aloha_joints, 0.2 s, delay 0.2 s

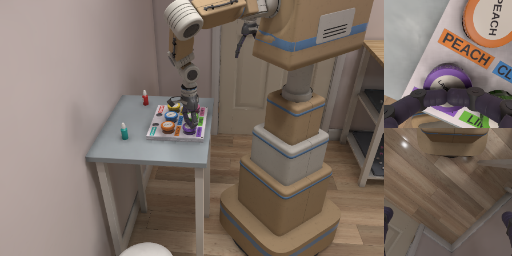R joints 89 -7 -96 75 -84 1 82, 359 -24 938, -2 0 -100, 0 100 0, 126, tips 0 -74 146, 0 74 147. L joints 65 102 -121 124 -37 -23 -89, 93 493 822, 0 0 -100, 99 -13 0, 0, tips 0 6 128, 0 -7 128. Torso joints 563. Base. Camera -885 1088 1559, 71 -44 -54, -54 -84 -2
[1.138, 1.785, -2.111, 2.164, -0.650, -0.400, -1.545, 0.00, 0.000, 0.006, 0.128, 0.000, -0.007, 0.128, 1.554, -0.122, -1.679, 1.313, -1.462, 0.020, 1.437, 1.00, 0.000, -0.074, 0.146, 0.000, 0.074, 0.147, 0.563, 0.000, 0.000, 0.000]

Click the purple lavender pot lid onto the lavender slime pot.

[1.136, 1.787, -2.097, 2.164, -0.668, -0.395, -1.538, 0.00, 0.000, -0.004, 0.122, 0.000, 0.010, 0.119, 1.555, -0.128, -1.680, 1.307, -1.463, 0.022, 1.437, 1.00, 0.000, -0.074, 0.146, 0.000, 0.074, 0.147, 0.563, 0.000, 0.000, 0.000]
